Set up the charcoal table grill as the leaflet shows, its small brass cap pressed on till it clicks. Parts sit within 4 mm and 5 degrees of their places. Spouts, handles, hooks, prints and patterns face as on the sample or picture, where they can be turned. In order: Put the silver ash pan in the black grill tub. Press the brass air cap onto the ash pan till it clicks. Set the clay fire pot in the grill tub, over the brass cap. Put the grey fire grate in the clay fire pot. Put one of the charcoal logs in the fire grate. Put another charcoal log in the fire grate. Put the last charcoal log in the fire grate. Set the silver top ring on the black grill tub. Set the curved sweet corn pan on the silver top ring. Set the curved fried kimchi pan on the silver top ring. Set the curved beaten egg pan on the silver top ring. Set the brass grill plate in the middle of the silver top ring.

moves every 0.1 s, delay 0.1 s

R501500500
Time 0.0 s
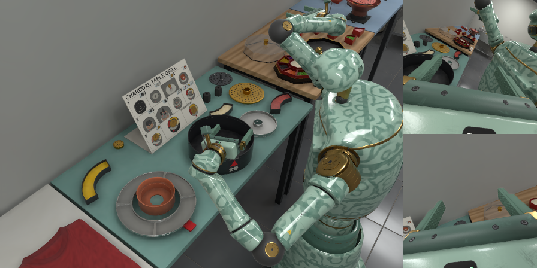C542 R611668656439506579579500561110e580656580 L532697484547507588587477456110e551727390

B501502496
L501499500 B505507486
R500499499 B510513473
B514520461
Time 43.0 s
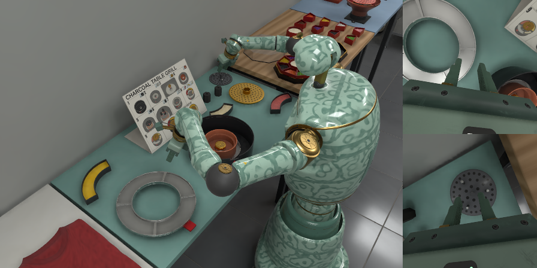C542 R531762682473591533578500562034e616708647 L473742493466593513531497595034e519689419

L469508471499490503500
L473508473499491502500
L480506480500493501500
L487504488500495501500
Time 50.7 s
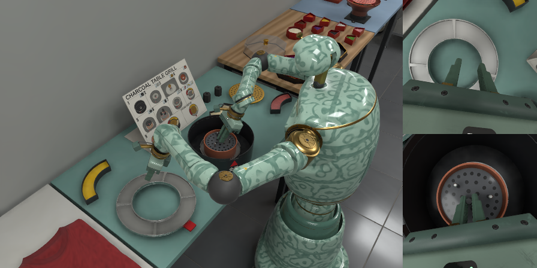C542 R523764541459590486465499594011e572711616 L455747477462592505511499599034e521692416

R501501500
R501500500
hold
hold
R501500500500500500521
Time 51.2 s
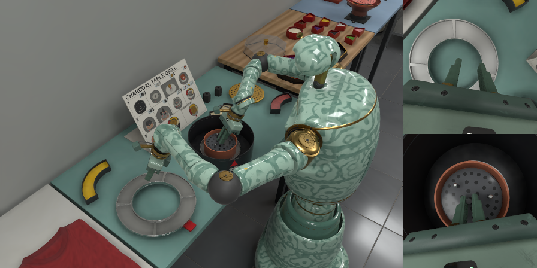C542 R523765541460590486465499594011e572712616 L455747477462592505511499599034e521692416

hold
hold
hold
hold
hold
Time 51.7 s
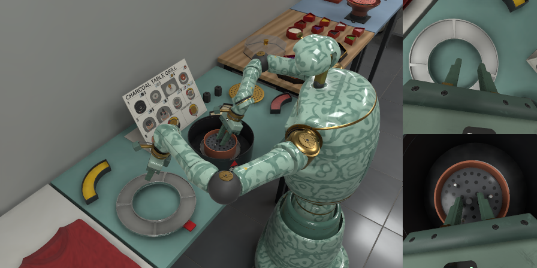C542 R523765541460590486465499594032e572712616 L456747477462592505511499599034e521692416

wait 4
R501495501
R501490501
R500483500
R500477502
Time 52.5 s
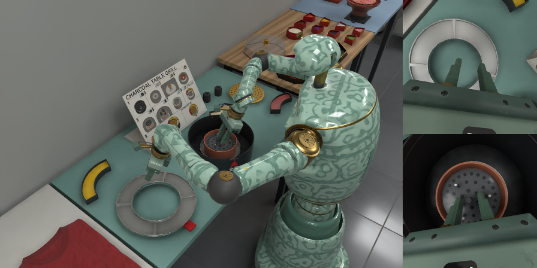C542 R523761541460590486466499594032e572709616 L456747477462592505511499599034e521692416

R499476510500502501500
R498477521500504500500
R497481534500506500500
R496485544500507500500
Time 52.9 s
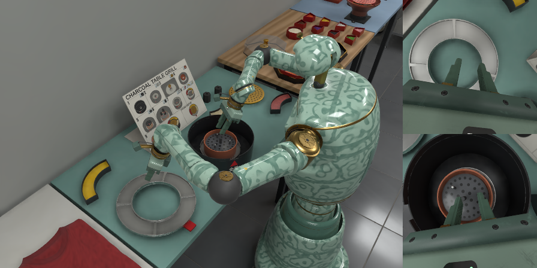C542 R522751550458590488471499596032e576703622 L455747476462592505511499599034e521692416

R495489550500508500500
R494492552500509500523
R494494551500509500500
R495496551501509500500
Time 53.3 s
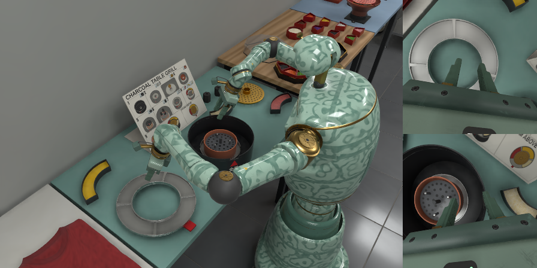C542 R520747573457590493483500599055e588701634 L456747477462592505511499599034e521692416

R495499552501509500500
R495502551500509500500
R495505550500509500500
R495508548501509500500
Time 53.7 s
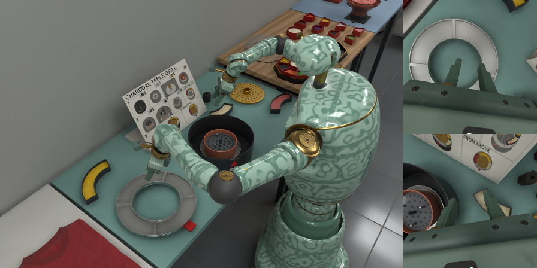C542 R518748593457590498495500600055e596702639 L456747477462592505511499599034e521692416

R495510547501509500500
R495511545500508500500
R496512544500508500500
R496513542501508501500
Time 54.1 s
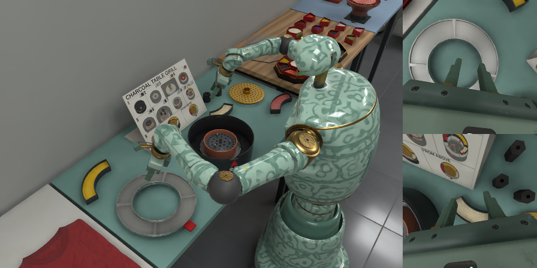C542 R515752614457590504508500600055e604704643 L456747477462592505511499599034e521692416

R496512539501507501500
R497511535500506500500
R498509526500505500500
R499505515500503500500
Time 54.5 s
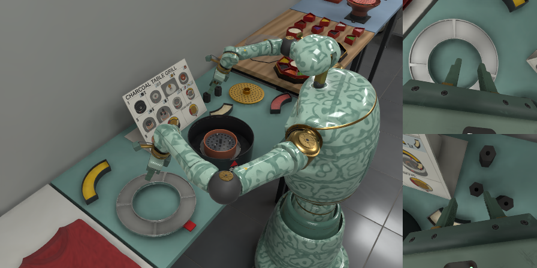C542 R514758631458590508519500598055e608708644 L456747477462592505511499599034e521692416

R500502507
hold
hold
hold
hold
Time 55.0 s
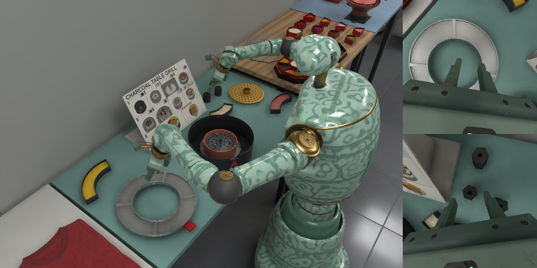C542 R514759633458590509520500598055e608708644 L456747477462592505511499599034e521692416

R500499499
hold
R500499499
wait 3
R498502500
R496507501
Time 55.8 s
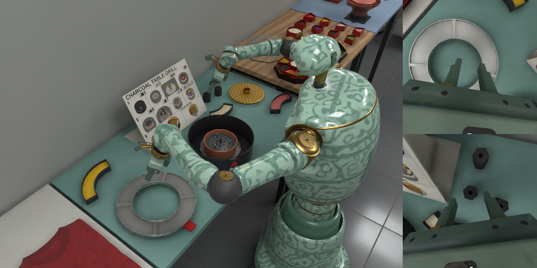C542 R513759633458590509520500598055e607708644 L456747477462592505511499599034e521692416

R494513501
R493516501
R494518501
R497517501
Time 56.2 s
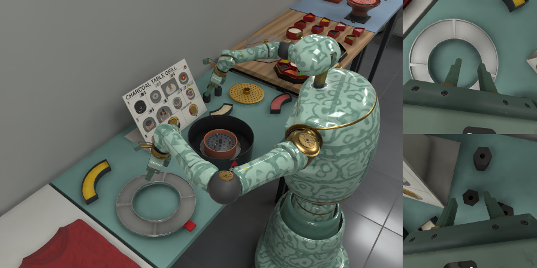C542 R510766634458590509520500598055e604712642 L456747477462592505511499599034e521692416

R499515500
R500512500
R500508500
R501505500
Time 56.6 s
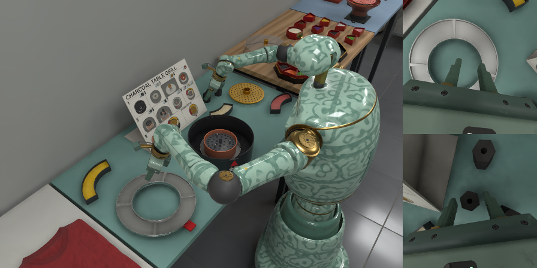C542 R509772634458590509520500598055e604715642 L456747477462592505511499599034e521692416

R501502500
hold
R500499500501500500460
R500499500501500500460
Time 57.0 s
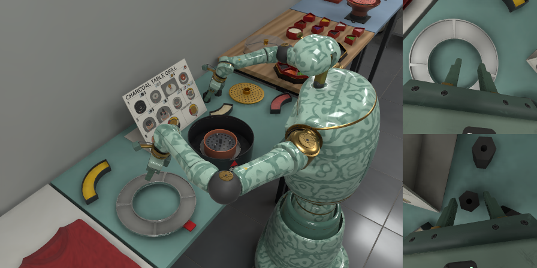C542 R510773634458590509520499598040e604715642 L456747477462592505511499599034e521692416

R500499499500500500460
hold
hold
hold
R501495500
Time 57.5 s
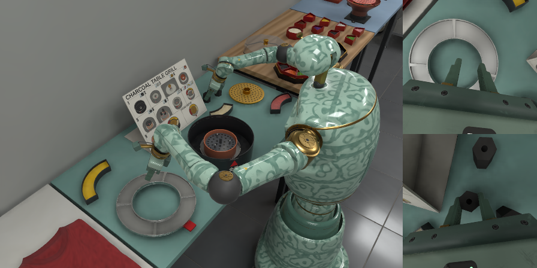C542 R509773634458590509520499598033e604715642 L456747477462592505511499599034e521692416

R501490500
R501482500
R501474499
R501467497
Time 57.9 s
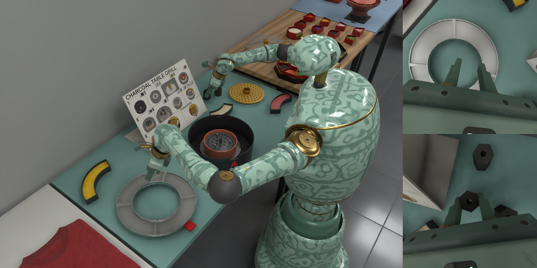C542 R510767634458590509520499598033e604713642 L456747477462592505511499599034e521692416

R501462493e499478502
R502459485
R504461475500499500500
R506468464
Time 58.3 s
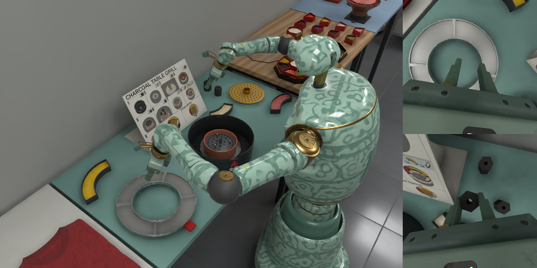C542 R510750629458590509520499598033e604704643 L455747477462592505511499599034e521692416

R507476456
R506485451
R507491449
R508496448500499500500
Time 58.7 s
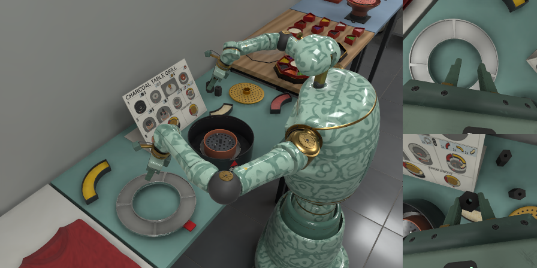C542 R513741606457590509520499598033e598698640 L455747477462592505511499599034e521692416

R508499448
R507501449
R507502450
R507504452
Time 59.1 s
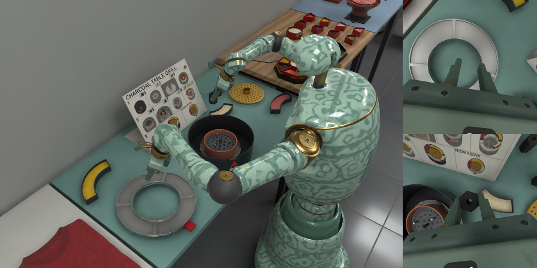C542 R516741586457590509519499598033e590696635 L456747477462592505511499599034e520692416

R507506452
R507509454499499499500
R506510456
R506511460
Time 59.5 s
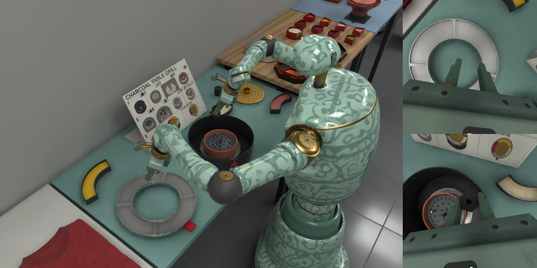C542 R519745563458590508518499598033e576697622 L456747477462592505511499599034e520692416

R506512464
R504510474
R502506484
R502503492
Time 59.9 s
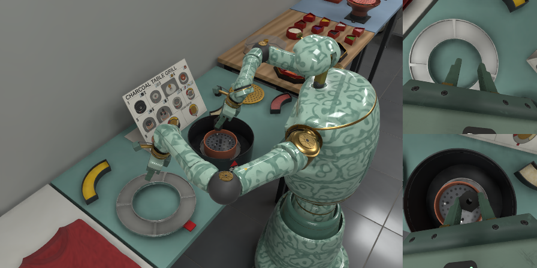C542 R521750551458590508518499598033e570699615 L455747476462592505511499599034e520692416

R501500498500499501500
hold
R501499500500500500500
R501500500
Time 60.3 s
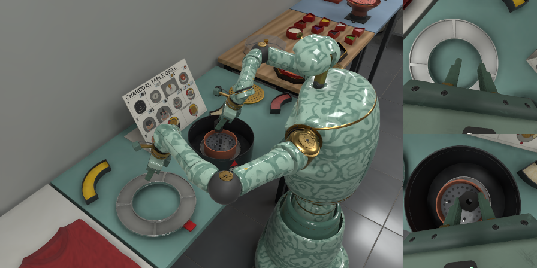C542 R521750550457590508517499598033e570699614 L456747477462592505511499599034e521692416

R499502500
R498504500
R498507500
R499510501500499501500
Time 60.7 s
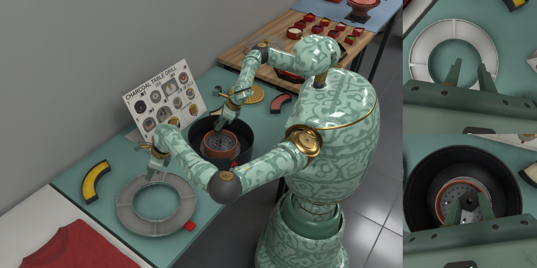C542 R520752550457590508517499598033e569700613 L456747477462592505511499599034e521692416

R499510501
R500509500
R500509499
R501509500e499499499
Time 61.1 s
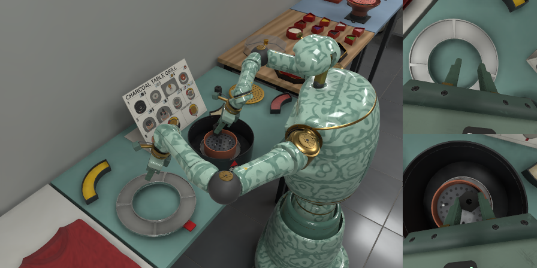C542 R520756550457590508517499599033e570703614 L456747477462592505511499599034e521692416

R501508500e499496499
R500507500e500497500
R500505500
R501503500
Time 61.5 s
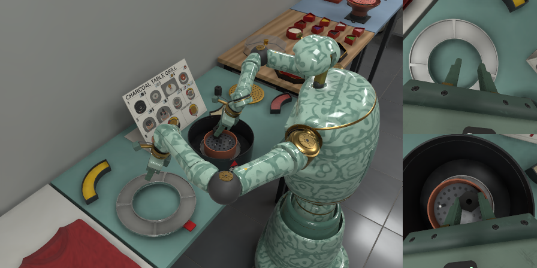C542 R519760550457590508517499599033e569702613 L456747476462592505511499599034e521692416

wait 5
R500500501
hold
hold
R501500500
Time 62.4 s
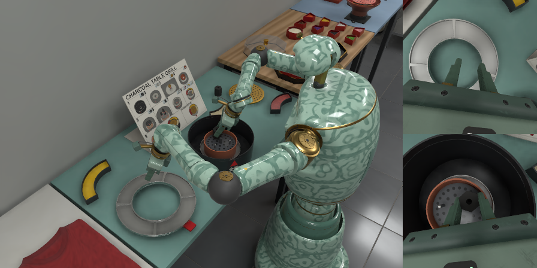C542 R520761551457590508517499599033e569703613 L456747476462592505511499599034e521692416

hold
R501500500500500500516
hold
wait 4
R500495500
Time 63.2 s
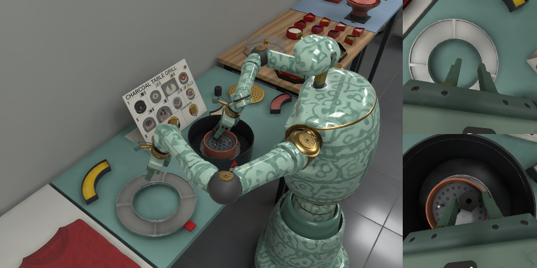C542 R520761551457590508517499599049e569703613 L456747477462592505511499599034e521692416

R500490500
R501482501
R501476503
R498474513
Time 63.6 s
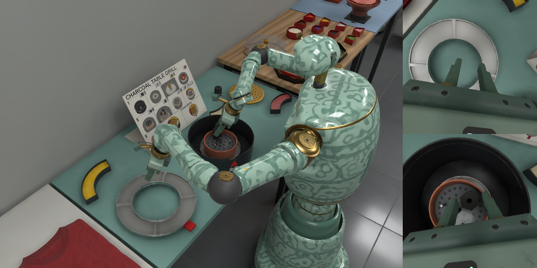C542 R520755551457590508517500599049e570698614 L455747477462592505511499599034e521692416

R496475524501499500500
R496480537501498500500
R496484547500497501500
R497488552500497501500
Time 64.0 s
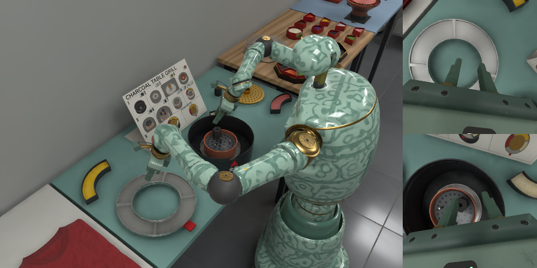C542 R518745564456590507514499599049e579694625 L455747476462592505511499599034e521692416

R500491553500498501506
R502493553500498501500
R504496552501498501500
R503498553501498501500
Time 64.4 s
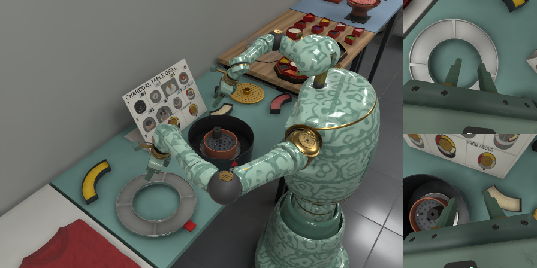C542 R518742584455589505511499599055e591694635 L456747476462592505511499599034e521692416

R500499553500498501500
R496499553500498501500
R491499552500497501500
R485499550
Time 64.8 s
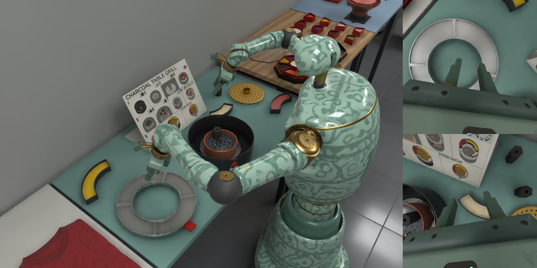C542 R517741611453588504507499600055e607697644 L456747477462592505511499599034e521692416

R480500549501498501500
R476502546501497501500
R474505543500497501500
R475512538500498501500
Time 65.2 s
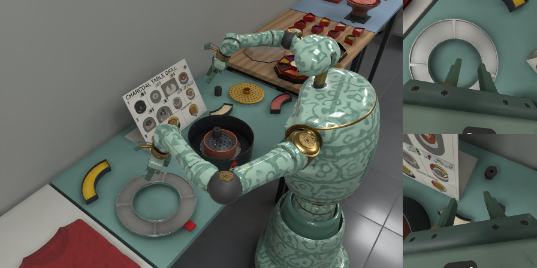C542 R508742633452588502502499600055e605699643 L456747477462592505511499599034e521692416

R477520532501498501500
R482528524501498502500
R488532515501498502500
R494526508
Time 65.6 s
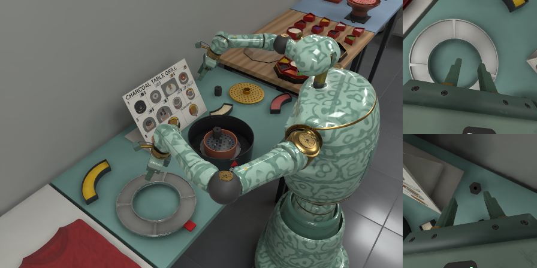C542 R499752646451587500499499600055e598705640 L455747477462592505511499599034e521692416

R498517502500499501500
R499508500
hold
hold
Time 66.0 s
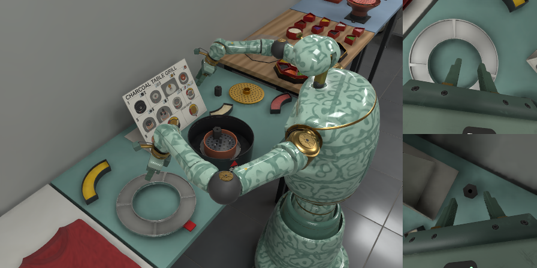C542 R498758648450587500497499600055e597708639 L456747477462592505511499599034e521692416

hold
R501499499
R501500499
R498502500
R495506500
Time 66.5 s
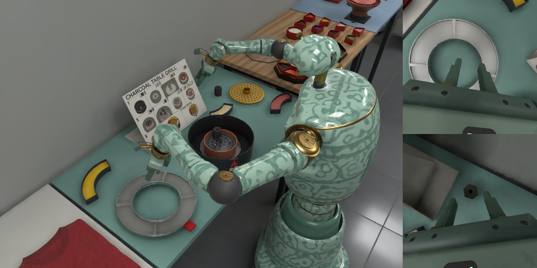C542 R498759647450587500498499600055e597708639 L456747477462592505511499599034e521692416

R491512499
R490516499
R491518500500500500500
R494517500
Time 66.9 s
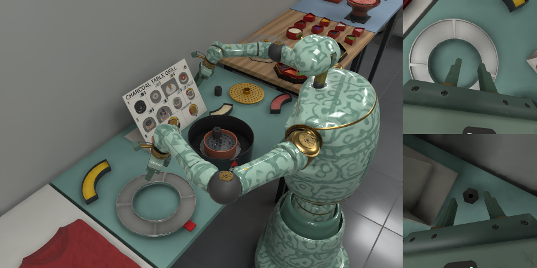C542 R494763647450587500497499600055e593711637 L456747477462592505511499599034e521692416

R497515500
R500512500
R501509500
R500505500500500500500
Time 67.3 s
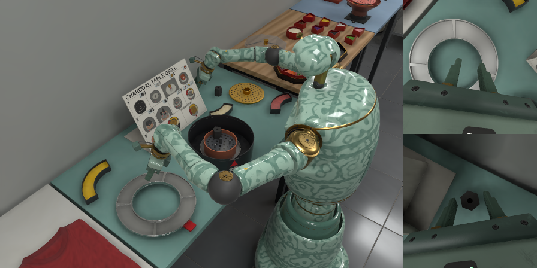C542 R492771647451587500497499600055e591714634 L456747477462592505511499599034e521692416

R500502499
hold
hold
R501499500500500500460
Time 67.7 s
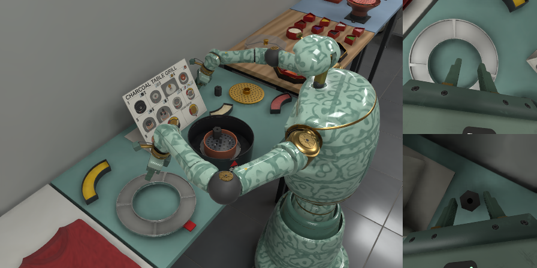C542 R492772647451587500497499600055e590715634 L456747477462592505511499599034e521692416

R501499500500500500460
R501499500500500500460
R500500500500500500490
R500499500500500500490
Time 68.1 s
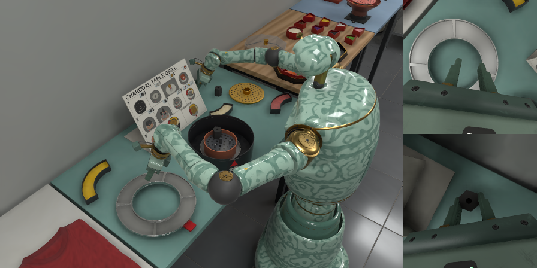C542 R492772647451587499497499600033e590715634 L456747477462592505511499599034e521692416

R500499500500500500490
hold
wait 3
R502495500
R505490500
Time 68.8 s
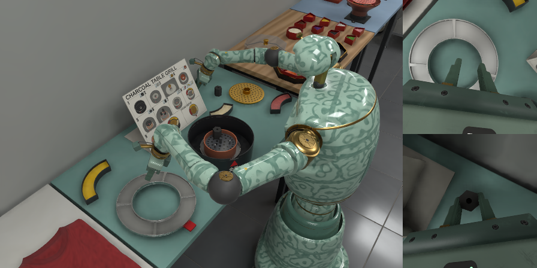C542 R492772648451587499497499600033e590715634 L456747477462592505511499599034e521692416

R511483497500498500500
R518476493500496500500
R528473487500494500500
R534473480500492500500
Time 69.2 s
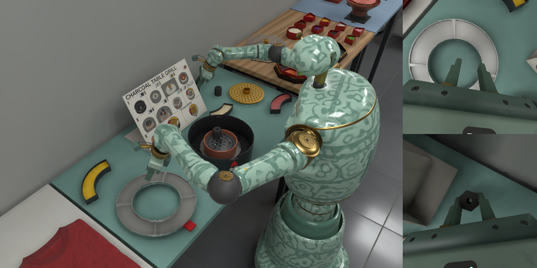C542 R497765646451587498495499600033e596712638 L455747477462592505511499599034e521692416

R537474474500491499500
R537475469499490499500
R535477465499489499500
R532478462500488500500
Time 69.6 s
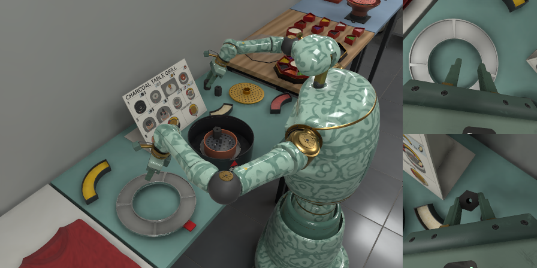C542 R512754635451587493482498598033e611706646 L456747477462592505511499599034e521692416

R528480458500488500500
R524482454499489499500e508489502
R518484451499489499500
R514487449500489499500
